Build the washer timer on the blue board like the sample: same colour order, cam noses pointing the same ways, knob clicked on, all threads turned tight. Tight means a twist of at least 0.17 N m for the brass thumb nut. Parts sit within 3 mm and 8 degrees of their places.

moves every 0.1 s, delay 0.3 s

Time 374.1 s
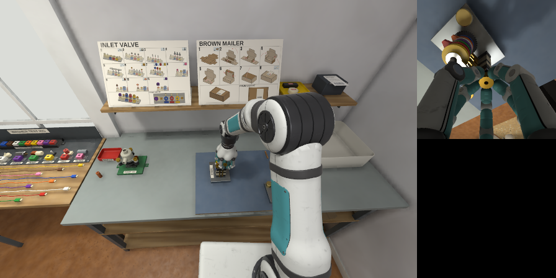C545 R520682382500600500503500400019t500482647i516495647m510514646r489514647l484495647e535551307

R501499499500551500500r508486491
R501499499501552500500l515504491
R501499499501552500500
R501499499500552500500
R501499499500552500500i486507492r507485492
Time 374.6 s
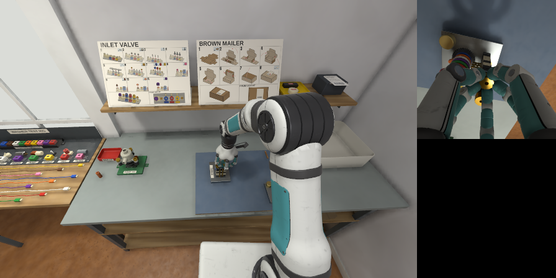C545 R520682382500600500432500427017t500484646i515495646m510513646r491514646l485496646e535551307

R501499499500552500500
R501499499500551500500
R501499499500551500500
R501499499500552500500
R501499499500552500500i486508491m492489493r508485491l515503492
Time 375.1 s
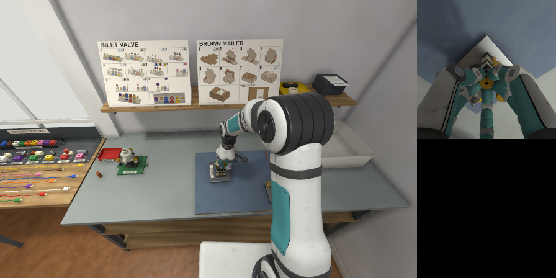C545 R520682382500600500401500515017t500484646i515495647m510513646r490514646l485496646e535551307

R501499499500552500500
R501499499500552500500
R501499499500552500500
R502499499500552500500
R502499499501551500500
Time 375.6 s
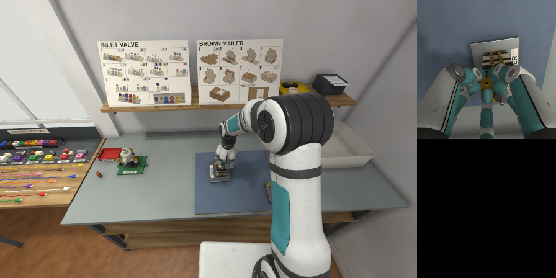C545 R520682382500600500456500590017t500484646i515495647m509513646r490514647l485495647e535551307

R501499499501551500500
R501499499500552500500
R502499499500552500500
R502499499500552500500
R502499499500552500500
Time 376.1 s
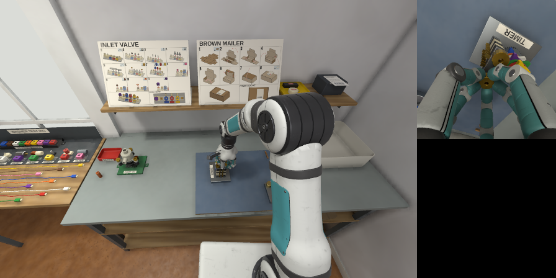C545 R520682382500600500548500588017t500484646i515495647m509513646r490514647l485495647e535551307

R502499499500552500500
R501499499501552500500t500511494m493490493r508485490l515505491
R501499498501552500500
R501499498500551500500
R501499499500551500500
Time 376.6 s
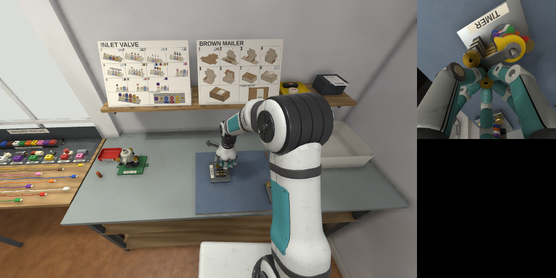C545 R520682382500600499599500510017t500483646i515495647m509513646r490514646l485495647e535551308

R501499499500552500500
R501499498500552500500
R501499499500546500500
R501499499500526500500
hold
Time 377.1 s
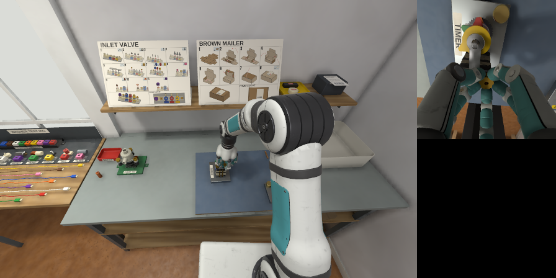C545 R520682382500600500558500418017t500484646i515495647m509513646r490514646l485495647e535551307

R501499499500501500500
hold
Rt500507496i491505495m495493496r505490494l510502495
R501498498t500502499i498501499m499498499r501497499l502501499
R501497498t500499500i501500500m500501500r500501500l499500500
R501496499m500501500
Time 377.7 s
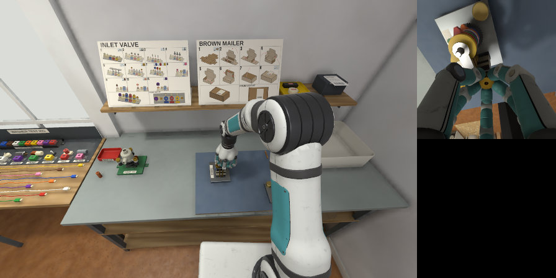C545 R520682382500600500538500407018t500483646i515495647m510513646r490514646l484495647e535551307

R501494499500494500500t500500499i501500499m500501499r500501499l499500499
R501494499501475500500t500499499m501501499r499500499l499500499
R501495499501457500500t500497500i503499500m502502500r498502500l497499500
R501497499500449500500i505499500l496499500
R501499499500448500500i504499500m502502501l497499500
R501500499500448500500t500499500r499501500l498499500
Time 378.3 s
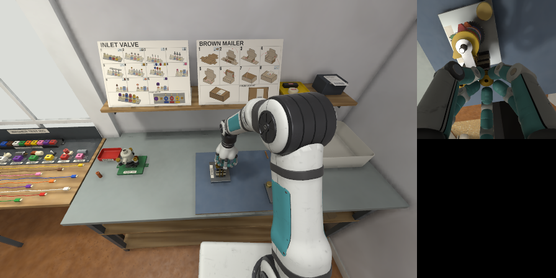C545 R520680382500600500552500414021t500482646i517495646m510515645r490515646l483495646e535550306

R501499499500449500500t500499500
R501499499500449500500
R501499499500448500500
R501499499500448500500
R501499499500448500500
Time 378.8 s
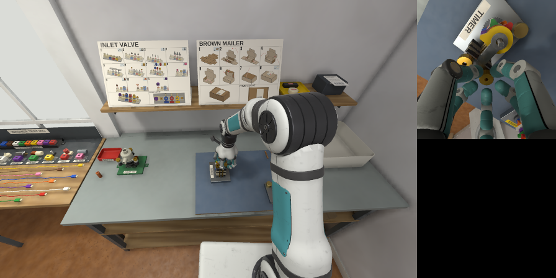C545 R520680382500600500600500493027t500479646i521493646m512517646r488518646l479494646e535550306

R501499499500448500500
R501499499500449500500
R501499499499449500500m501501500
R501499499499448500500
R501499499500448501500
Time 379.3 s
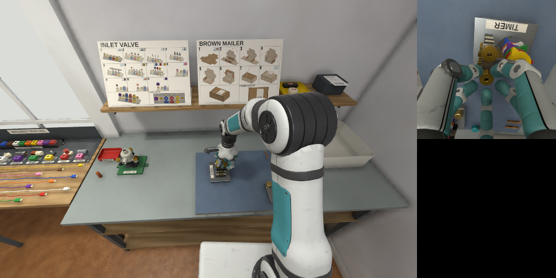C545 R520680382500600500562500578027t500478646i521493646m513517646r487518646l479493646e535550306

R501499499500448501500
R501499499500449500500
R501499499500449500500
R501499499500448500500
R501499499500448500500
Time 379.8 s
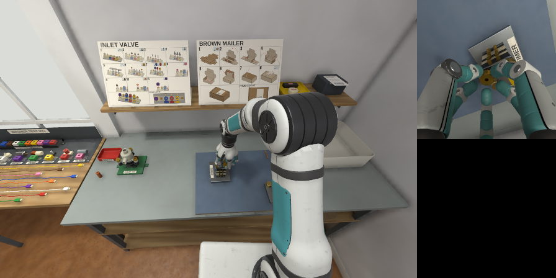C545 R520680382500600500472500596028t500478646i521493646m513518646r487518646l479493646e535550306

R501499499500448500500
R501499499500448500500
R501499499500449501500
R501499499500449501500
R501499499501448500500
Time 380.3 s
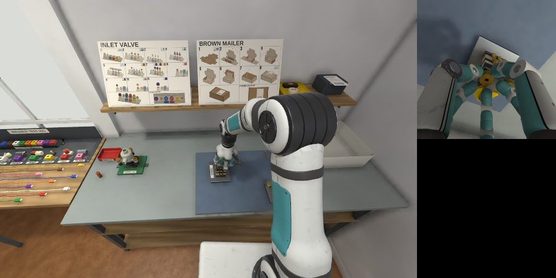C545 R520680382500600500405501531028t500478646i521493646m513518646r487518646l479493646e535550306

R501499499501448500500
R501499499500448500500
R501499499500449500500
R501499499500449500500
R501499499500448500500
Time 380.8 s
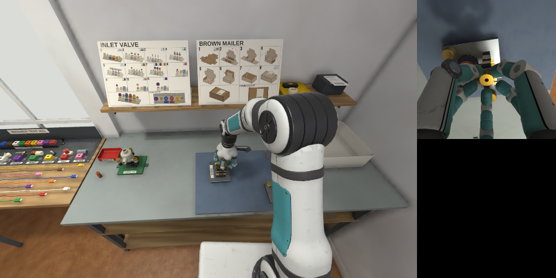C545 R520680382500600500420500440028t500478646i521493646m513518646r487518646l479493646e535550306

R501499499500458500500
R501499499500478500500
hold
hold
R501501499t500501500i499500500r501499500l501500500
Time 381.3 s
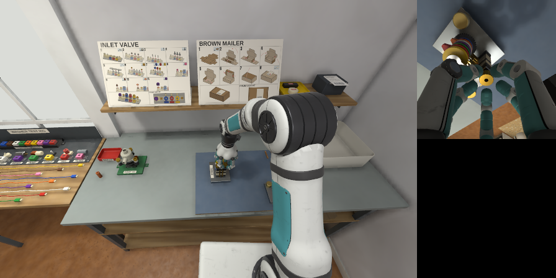C545 R520680382500600500498500400028t500478646i521493646m513518646r487518646l479493646e535550306

R501504498t500504500i496501500m498497500r503496500l504501500
R501504498
R501502499t500504500i495501500m497497500r503496500l505501500
Rt500504500i495501500m497497500r503496500l505501500
Rt500505500i495501500m497497500r500499500l500500499
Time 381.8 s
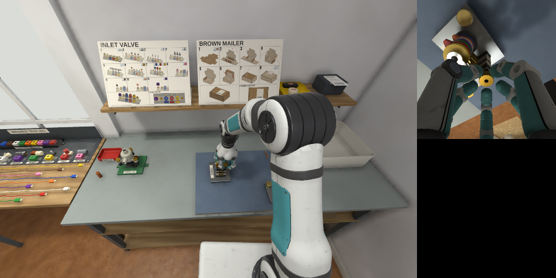C545 R520681382500600500503500400026t500479646i520494647m513518646r488517647l480494647e535551307

Rt500499500i500500499m497496500r500500499l499500499
R501500499500503500500t500503498i495502497m498497498r504494497l506502497
R501500499500521500500t500507496i490503494m495493495r508489494l513504495
R501500499500541500500t500509495i489504494m494492494r508489493l514504494
R501500499500550500500i488504494m493492494r507489493
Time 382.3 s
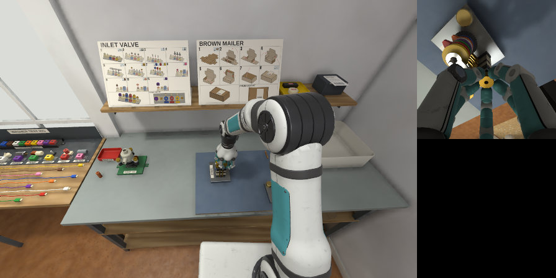C545 R520682382500600500503500400019t500482647i517495647m510514647r489515647l482494647e535551307

R501499499501551500500t500509495i487504493m492491493r508488492l514504493
R501499499501552500500t500510495i485504492m491490492r508487491l515504492
R501499499500552500500m490489492r509486491
R501499499500552500500m490490492l515504491
R502499499500552500500
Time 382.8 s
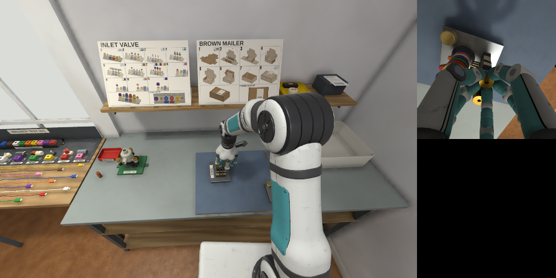C545 R520682382500600500432500427017t500484646i516495646m511513646r491513647l484495647e535551307

R501499499500552500500
R501499499500552500500
R501499499500551500500
R501499499500551500500
R501499499500552500500
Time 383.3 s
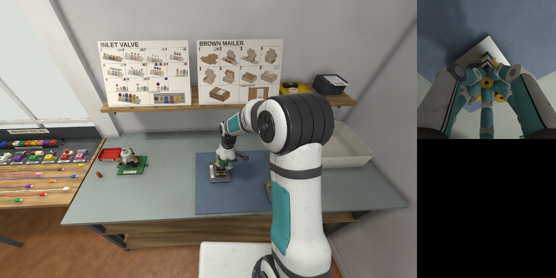C545 R520682382500600500400500505017t500484646i516495646m510513646r491513647l484495646e535551307

R501499499500552500500
R501499499500552500500
R501499499501552500500m489491492r508486491
R501499499501552500500
R501499499500552500500
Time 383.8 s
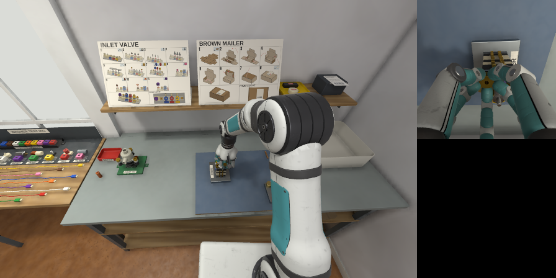C545 R520682382500600500447501585017t500484646i516495646m510513646r491513647l484495646e535551307

R502499499500552501500
R502499499500551500500
R501499499500551500500
R501499499500552500500
R501499499501552500500
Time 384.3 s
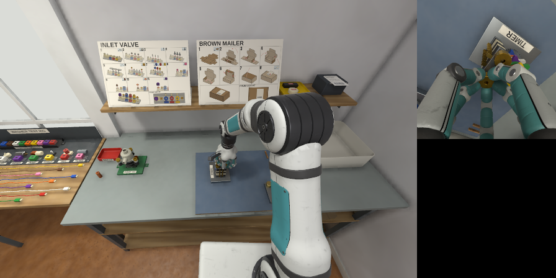C545 R520682382500600500540500592016t500484646i516495646m510513646r491513647l484495646e535551307

R501499499501552500500
R501499499500552500500
R501499499500552500500
R501499499500551500500
R501499499500551500500
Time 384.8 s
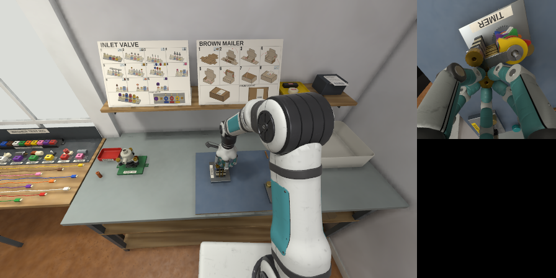C545 R520682382500600500598500520016t500484646i516495646m510513646r491513647l484495646e535551307

R501499499500552500500
R501499499500552500500
R501499499500545500500
R501499499500526499500t500511494i485503492m489491492
R501499499500509499500
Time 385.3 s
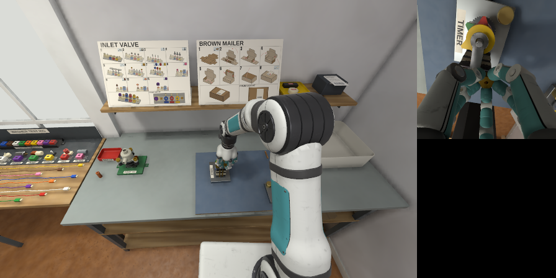C545 R520682382500600500572500431016t500484646i515495646m510513646r491513647l484495646e535551308

Rl516501492
hold
Rt500507496i490502495m493494495r506491495l511500495
Rt500502499i498501499m498499499r501498499l502500499
R501498499t500499500i501500500m500501500r500501500l499500500
